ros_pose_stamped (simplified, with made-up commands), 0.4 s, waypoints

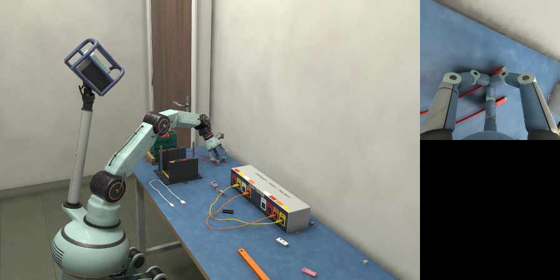R 684 5 804, 28 -43 -86, -49 -83 26, 0, tips 0 -8 132, 6 4 131, -8 6 133. Base. Camera -724 -1490 1669, 62 71 -34, 76 -65 2
pose: {position: {x: 0.6836, y: 0.0049, z: 0.8038}, orientation: {x: 0.938, y: -0.223, z: 0.192, w: 0.183}}
gripper: {position: 0.0003}
thumb: {thumb_x: 0.0000, thumb_y: -0.0082, thumb_z: 0.1324}
index: {index_x: 0.0056, index_y: 0.0036, index_z: 0.1307}
middle: {middle_x: -0.0075, middle_y: 0.0060, middle_z: 0.1327}
base: {forward: 0.0000, left: 0.0000, turn_left: 0.000}

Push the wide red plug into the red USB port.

pose: {position: {x: 0.6845, y: 0.0043, z: 0.8058}, orientation: {x: 0.938, y: -0.222, z: 0.191, w: 0.185}}
gripper: {position: 0.0000}
thumb: {thumb_x: 0.0000, thumb_y: 0.0008, thumb_z: 0.1254}
index: {index_x: -0.0054, index_y: -0.0025, index_z: 0.1227}
middle: {middle_x: 0.0055, middle_y: -0.0031, middle_z: 0.1217}
